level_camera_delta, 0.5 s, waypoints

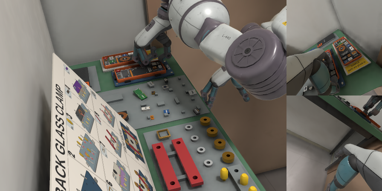R 227 731 1050, 9 100 2, -99 9 -4, 119, tips 21 -14 152, 30 130 154, 6 130 154. L -20 541 1041, 13 99 4, 96 -13 25, 14, tips 24 -34 134, 26 -81 135, 9 -55 83. Base. Camera 1407, -6 54 84, 99 11 0

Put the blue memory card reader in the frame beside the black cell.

Rt500500500i500500500m500500500 L500462500500500500502t500500500i500499500m500500509 B500500500
